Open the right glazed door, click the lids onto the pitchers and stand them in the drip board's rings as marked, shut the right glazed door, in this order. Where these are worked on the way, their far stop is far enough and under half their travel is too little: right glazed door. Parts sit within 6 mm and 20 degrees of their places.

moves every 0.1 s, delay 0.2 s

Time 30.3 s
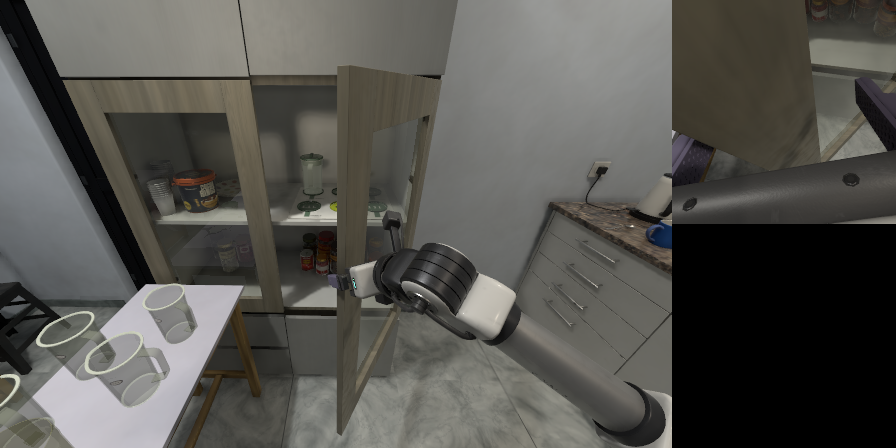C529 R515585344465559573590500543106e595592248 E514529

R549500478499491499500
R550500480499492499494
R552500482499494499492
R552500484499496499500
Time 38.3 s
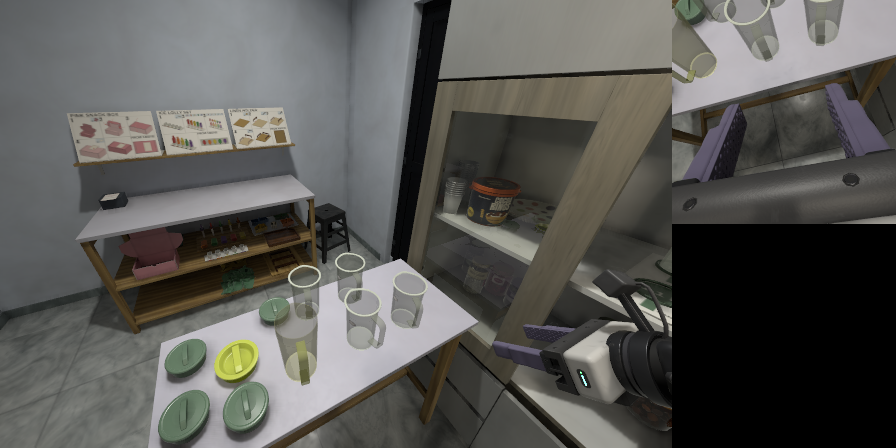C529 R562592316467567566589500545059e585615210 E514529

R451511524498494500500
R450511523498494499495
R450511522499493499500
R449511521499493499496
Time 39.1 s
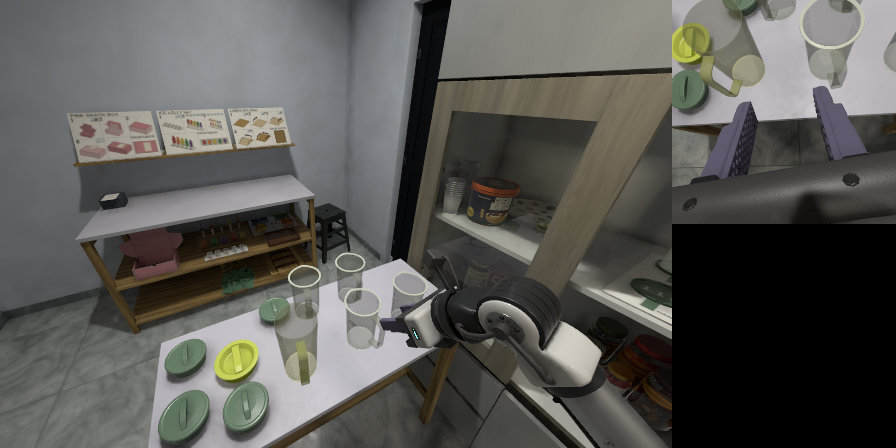C529 R522601333458572555580500560043e594606239 E514529

R448511515498496498500
R447512513499497499500
R447514511498497499500
R448515509498498498500
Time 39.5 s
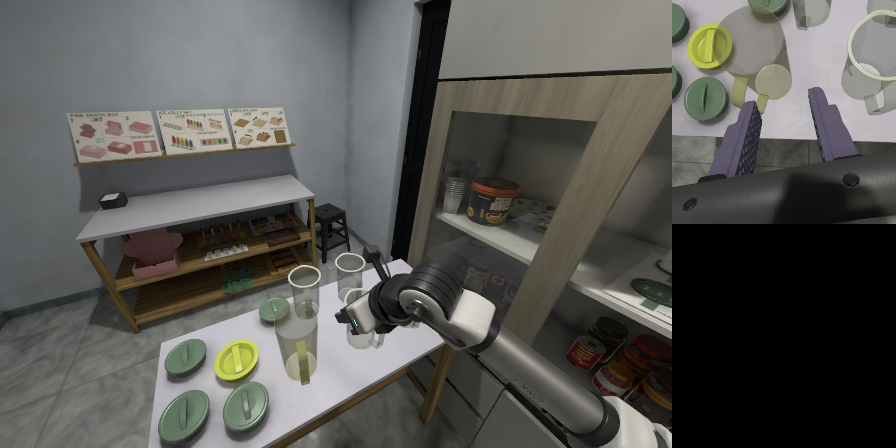C529 R500606339457575551576500565039e593597261 E514529

R449518506498500498500
R449520503498501498500
R450523499497502498500e471493555
R452526496497503498500
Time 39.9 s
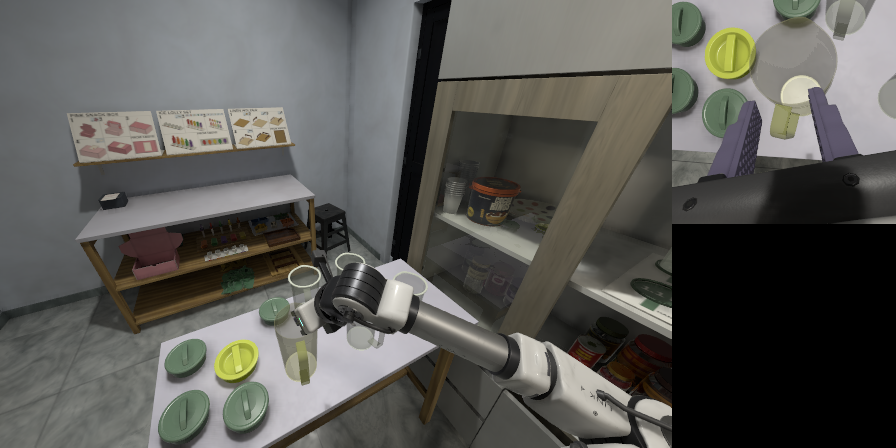C529 R478614342459578547575500566039e585590284 E514529

R455530493498505498500
R457533490498506498500
R461536487497508498500
R465539485497509498500
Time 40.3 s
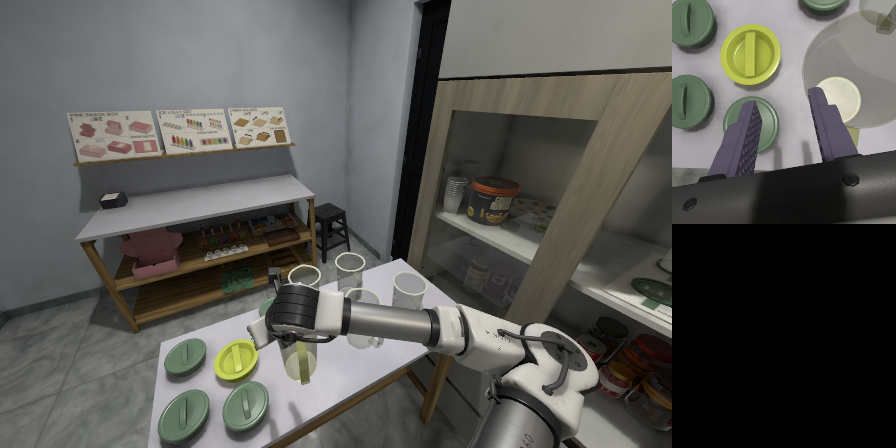C529 R459626339464581547580500561039e570589306 E514529

R470541483497509498500
R475541482498509498500
R483536485498508499500
R490529489499505500500
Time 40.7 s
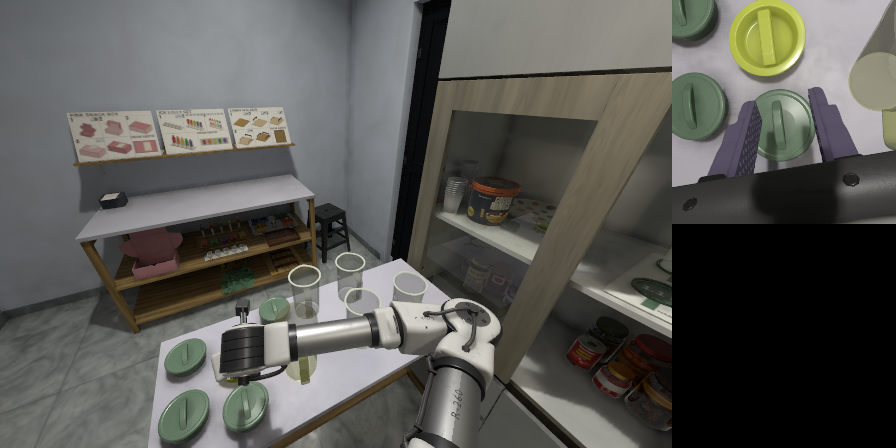C529 R446643332473584548587500550039e551595320 E514529

R496516494499503500500
R499505498
hold
hold
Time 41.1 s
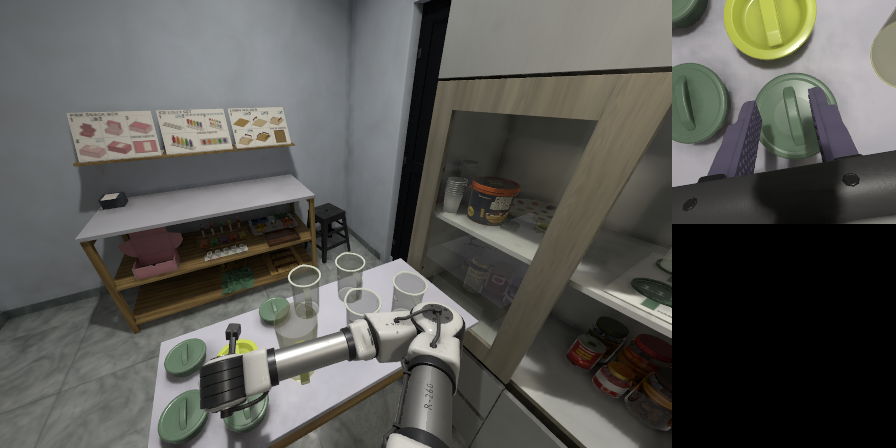C529 R443650329476584548589500545039e545600322 E514529

R500515501
R500531502
R500540502501500500500
R500540501
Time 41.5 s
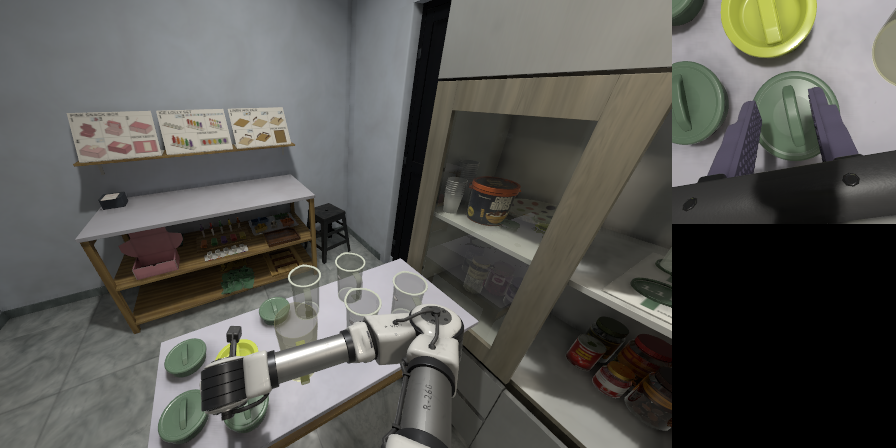C529 R443657329476584548589500545039e545603322 E514529

R500534500
R501526500
R501514500
R500505500
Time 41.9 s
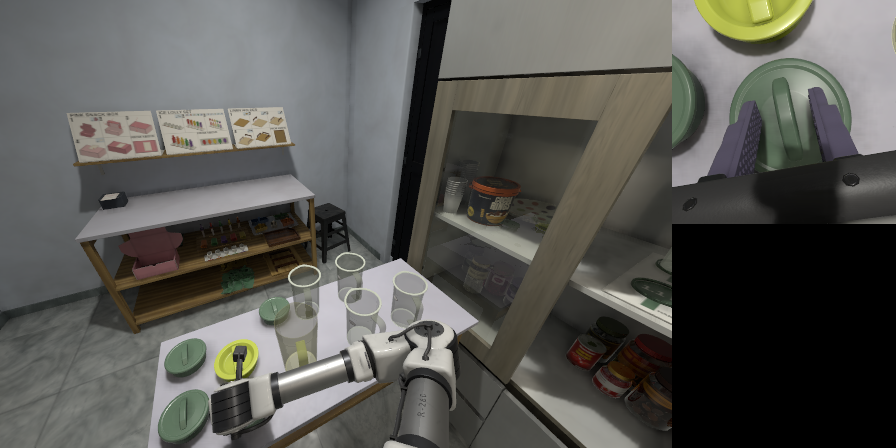C529 R443671330476584548589500545039e545610320 E514529

hold
R500500500500500499461
hold
R500500500500500500500
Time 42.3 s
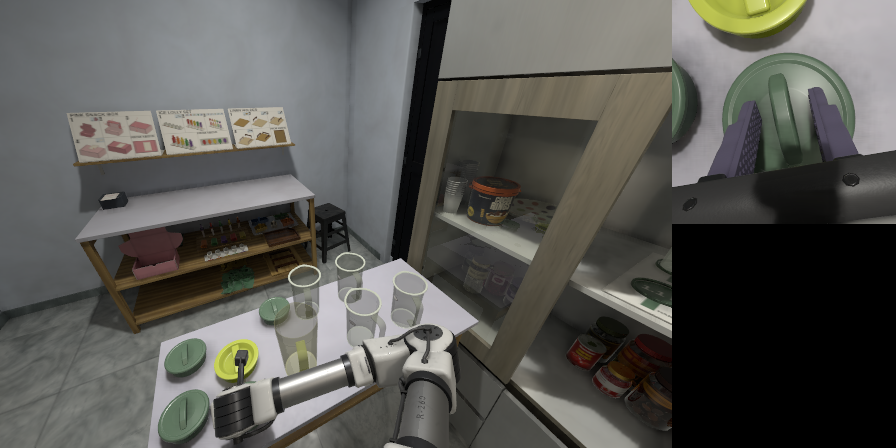C529 R443672330476584548589500545039e545611320 E514529

hold
hold
hold
hold
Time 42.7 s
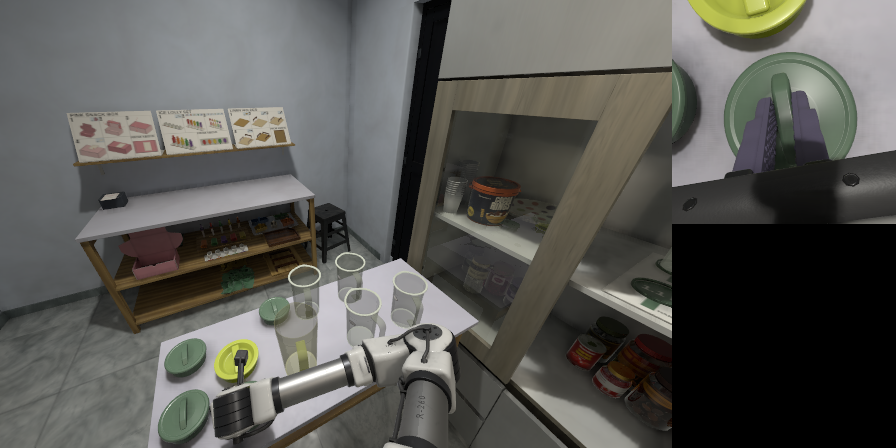C529 R443672330476584548589500545014e545611320 E514529

hold
R500484500
R499467501
R498453505500499500500e502473506
R497447508500497500500
R497444510500496500500
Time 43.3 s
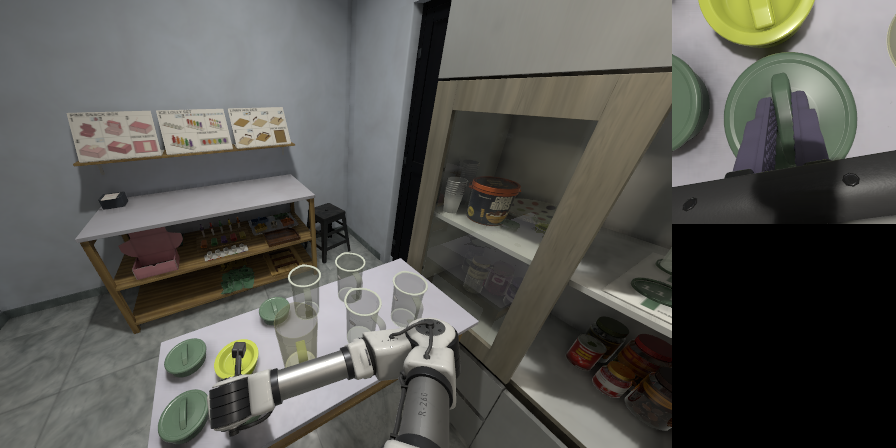C529 R443658331475584548589500546014e545605321 E514529

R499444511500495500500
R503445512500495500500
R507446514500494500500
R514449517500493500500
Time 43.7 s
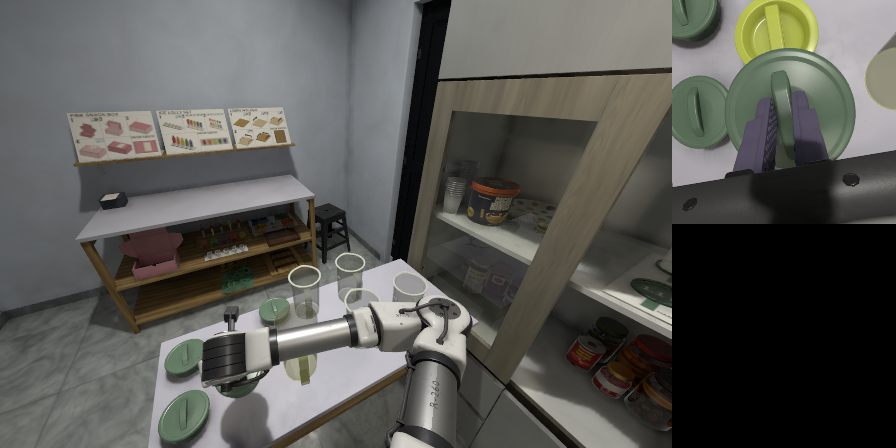C529 R443637335473584547586499551014e548592322 E514529

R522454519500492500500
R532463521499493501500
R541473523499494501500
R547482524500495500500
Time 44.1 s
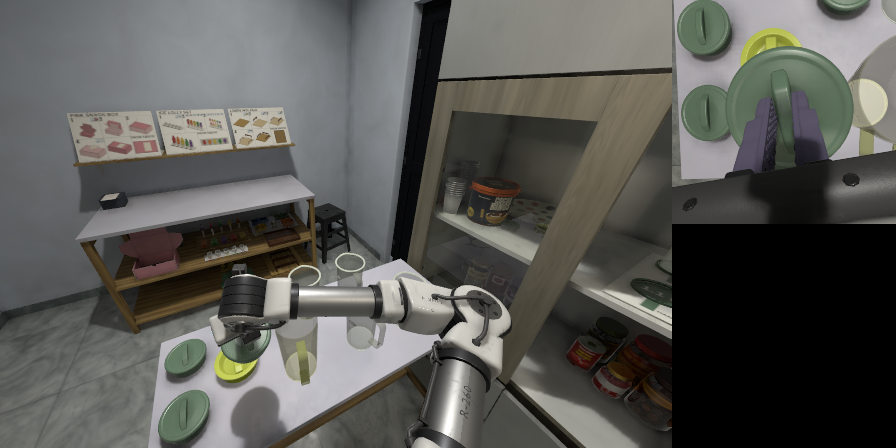C529 R452618343468584543580500560000e559584315 E514529

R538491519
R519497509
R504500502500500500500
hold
